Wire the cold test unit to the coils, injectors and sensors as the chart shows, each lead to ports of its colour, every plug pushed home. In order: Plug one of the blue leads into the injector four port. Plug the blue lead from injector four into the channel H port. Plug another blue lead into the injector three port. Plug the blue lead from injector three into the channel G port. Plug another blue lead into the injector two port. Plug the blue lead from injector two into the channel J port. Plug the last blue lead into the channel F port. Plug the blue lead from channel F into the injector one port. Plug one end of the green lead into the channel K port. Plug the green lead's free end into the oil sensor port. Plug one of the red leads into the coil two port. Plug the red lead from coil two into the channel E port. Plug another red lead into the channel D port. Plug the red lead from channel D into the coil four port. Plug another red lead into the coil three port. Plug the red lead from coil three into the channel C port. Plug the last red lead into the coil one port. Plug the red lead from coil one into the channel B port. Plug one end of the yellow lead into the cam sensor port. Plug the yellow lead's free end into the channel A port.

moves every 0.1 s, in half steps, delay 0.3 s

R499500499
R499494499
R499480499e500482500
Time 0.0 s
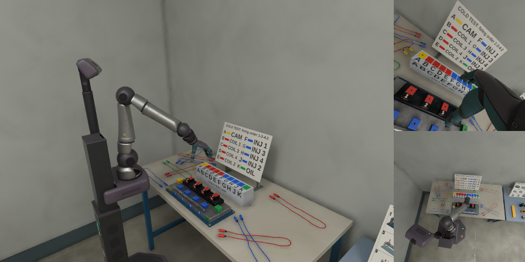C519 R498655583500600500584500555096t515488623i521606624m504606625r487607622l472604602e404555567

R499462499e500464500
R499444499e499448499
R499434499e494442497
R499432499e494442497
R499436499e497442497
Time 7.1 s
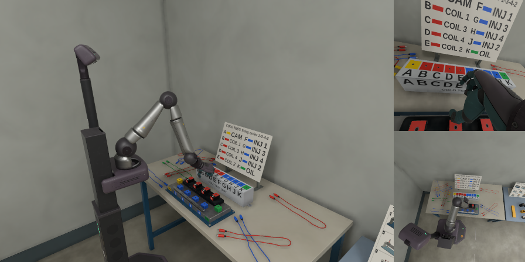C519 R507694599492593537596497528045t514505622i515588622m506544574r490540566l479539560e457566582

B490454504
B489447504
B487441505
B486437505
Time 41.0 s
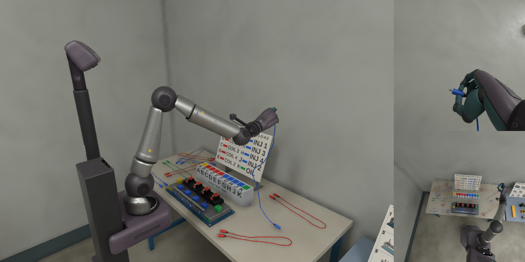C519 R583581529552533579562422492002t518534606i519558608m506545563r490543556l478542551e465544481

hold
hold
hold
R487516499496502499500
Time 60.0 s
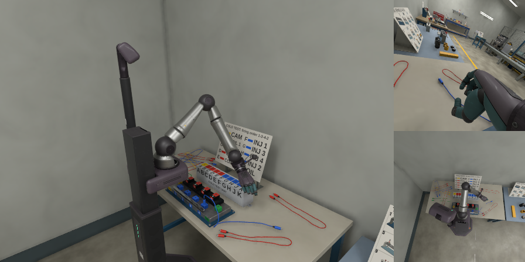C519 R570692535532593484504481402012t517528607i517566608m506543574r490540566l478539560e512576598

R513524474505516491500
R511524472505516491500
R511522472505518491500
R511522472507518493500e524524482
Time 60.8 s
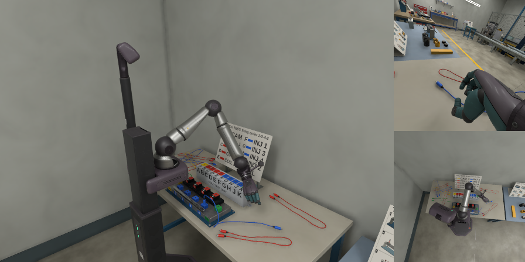C519 R575699526537591483484488402012t517528607i517566608m506543574r490540566l478539560e520584593

R513524474504518493500
R513524474504518493500
R513522474505518491500
R511524475505516491500
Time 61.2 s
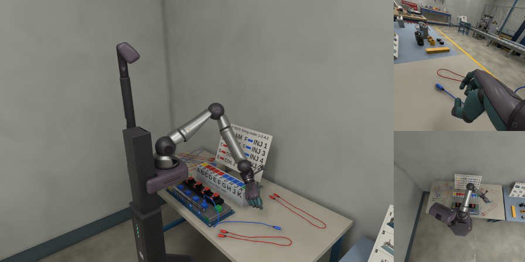C519 R577703523540590482476491403012t517528607i517566608m506543574r490540566l478539560e523587590

R511522475505516491500
R513522474505516491500
R514524472502516491500
R515526474504516493500
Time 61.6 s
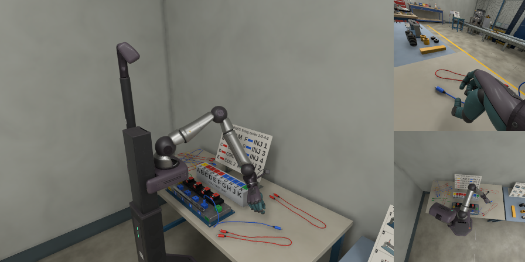C519 R580707518542589480465495406012t517528607i517566608m506543574r490540566l478539560e527592585

R517528478503512494500
R519526482503510494500
R516522485
R512516489
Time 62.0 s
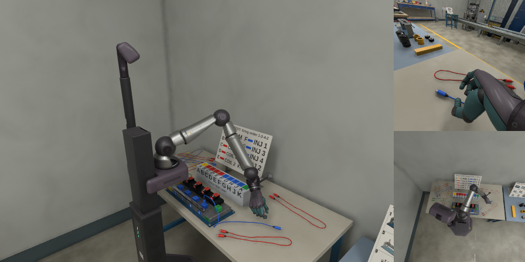C519 R582711514544587478457499410012t517528607i517566608m506543574r490540566l478539560e530596580

hold
R503504497
hold
hold
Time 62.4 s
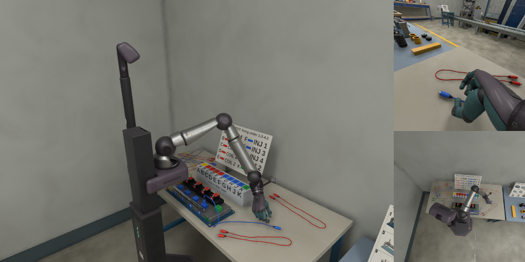C519 R585715511545587477454500411012t517528607i517566608m506543574r490540566l478539560e532599578

hold
R503504497
R509510492
R520520486
R531528480e514540478
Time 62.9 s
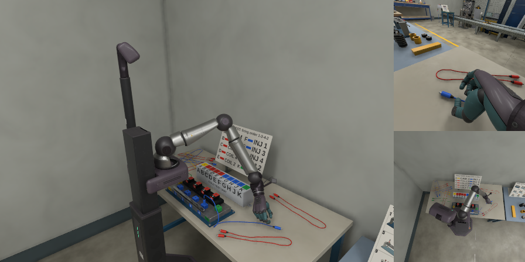C519 R585715511545586477454500411012t517528607i517566608m506543574r490540566l478539560e532600578

R536534478
R533536478
R526534483
R516530488
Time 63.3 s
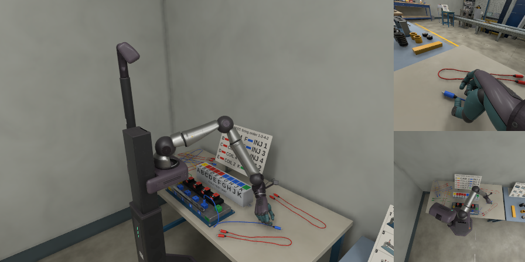C519 R589719509545587477454500411012t517528607i517566608m506543574r490540566l478539560e534605574

R508524494
R504516498
R501510499
hold
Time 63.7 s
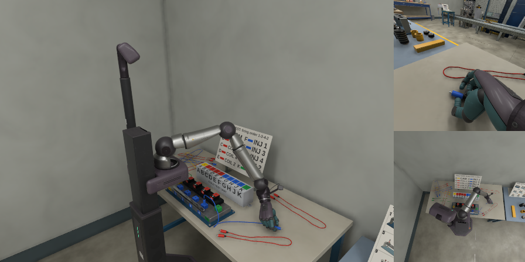C519 R594725507545587477454500411012t517528607i517566608m506543574r490540566l478539560e536611571

Rt500499500i500501500
Rt500504500i500495500
hold
hold
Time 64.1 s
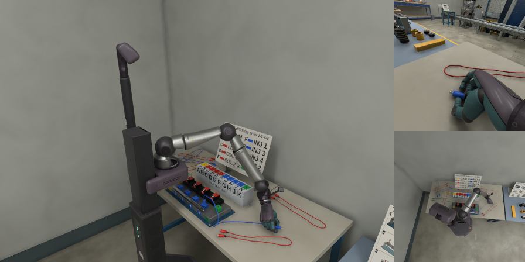C519 R594726506545586477454500411012t517528606i518566608m506543574r490540566l478539560e536612571

Rt500503500i501495500
Rt500497500
Ri500496500
Ri500496501
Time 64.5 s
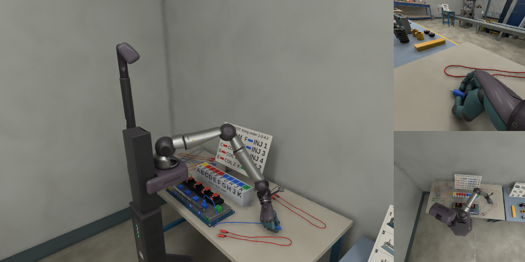C519 R594726506545586477454500411006t518531606i518562607m506543574r490540566l478539560e536612571

Ri500496501
Rt499499501i500496501
Rt499502500i500498499
Rt501511497i502492495m500501498r500500498l501501498
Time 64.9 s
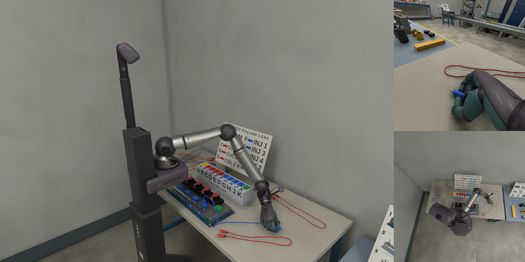C519 R594726506545586477454500411006t518529606i519556607m506543574r490540566l478539560e536612570

Rt501518492i503486490m500500497r500500497
R497502500t501519491i503483489m500500497r500500497l501501497
R497498500t501518491i503482489m500500497r500500497
R497492500m500500497r500500497l500500498
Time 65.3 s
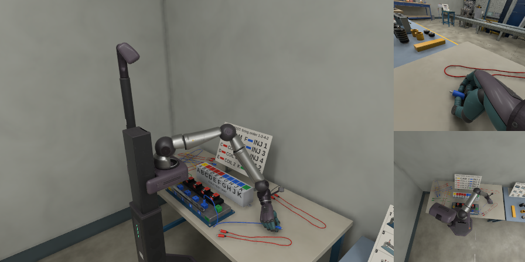C519 R594726506545586477454500411003t519532606i520555607m506544572r490541565l479539558e536612571

R496480499m500500497r500500497l500500498
R496468499i504481487m500500497r500500497l500500498
R497454500t501513493i503484490m500500497l500501498
R499450501t500508495i502488493m500500497r500501497l500501498
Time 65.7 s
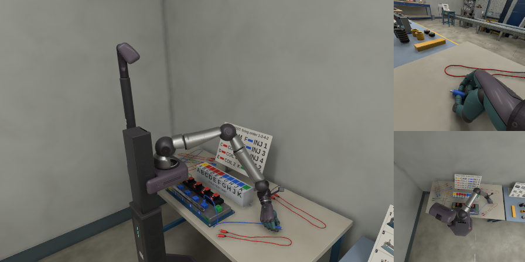C519 R594726506545587477454500411001t518534606i519556608m507544569r490541561l479540556e536611571

R499454501t501506496i502490494m500500497l500501498
R499464499m500501498l500501498
R499478499r499501499
hold
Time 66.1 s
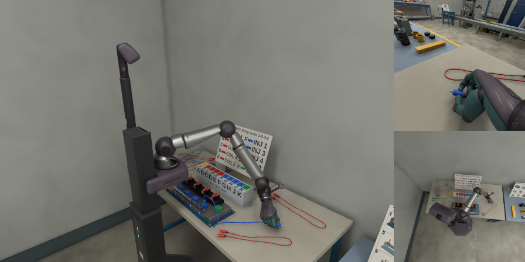C519 R594720506545586477454500411001t518534606i520556609m507544565r490541558l478541553e535607571

R497494500
Rr500501499
hold
hold
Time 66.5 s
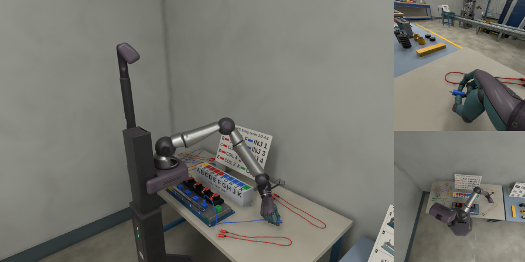C519 R594716506545586477454500411002t518534606i520556609m507544563r490542556l478542551e534603570

R499490501e499498507
R499482501499498501500
R496470504496494504500
R492462509492488506500
R487458518485480511500
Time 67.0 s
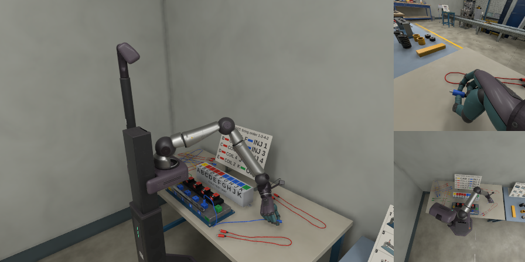C519 R594715506545586477454500411002t518534606i520556609m507545563r490543556l478542551e534602571

R483458528480474514500
R478464534473468519500
R475468540470464522500
R474470541467462522500e473506591
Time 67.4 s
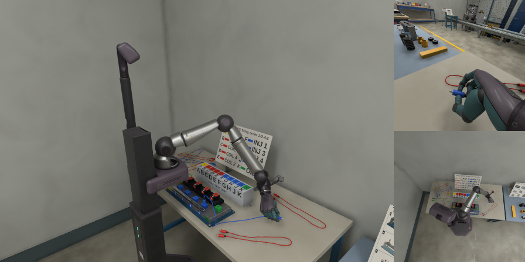C519 R593710507543587476459496409002t518534606i520556609m507545563r490543556l478542551e533599574

R473472543466462523500t501507496i501488493e468510592
R473472543466462523500e466514593
R471472544469464523500e462514587
R471472544469464523500e458514586
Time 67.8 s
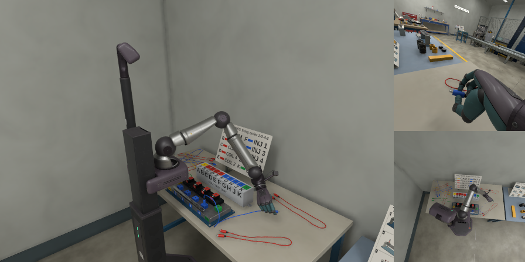C519 R589704514538587470481475405002t518534606i520556609m507545563r490543556l478542551e528598590

R470472546469466523500t501509495i503487492e456512579
R470472546467466522500t500506497i502489494m500501499
R470470546470466522500
R469470547471468520500
